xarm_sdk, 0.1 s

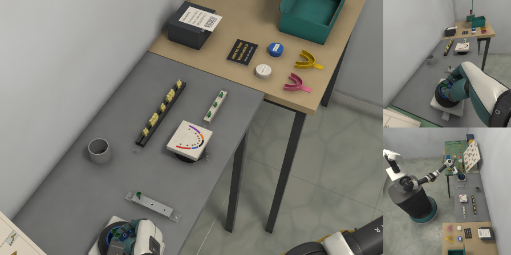R 684 -285 107, 61 -45 -66, -60 -80 0, 0, tips 15 36 124, 16 57 125, 7 44 63, -10 42 56, -22 42 51. Base. Camera 610 202 1087, -10 -60 -79, -99 16 0
arm.set_servo_cartesian([684.2, -285.0, 107.1, 179.8, -49.1, -36.4])
arm.set_gripper_position(1)
arm.move_thumb(15.1, 35.7, 124.0)
arm.move_index(15.9, 57.5, 125.3)
arm.move_middle(6.9, 44.2, 62.7)
arm.move_ring(-9.6, 42.2, 55.8)
arm.move_little(-21.9, 42.1, 50.7)
base.move(0.0, 0.0, 0.0)

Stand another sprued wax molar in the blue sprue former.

arm.set_servo_cartesian([684.7, -284.8, 105.5, 179.8, -49.0, -36.4])
arm.set_gripper_position(0)
arm.move_thumb(16.1, 46.2, 120.6)
arm.move_index(17.8, 46.9, 121.3)
arm.move_middle(6.8, 44.2, 62.5)
arm.move_ring(-9.7, 42.0, 56.3)
arm.move_little(-21.5, 41.8, 51.2)
base.move(0.0, -0.3, 0.0)
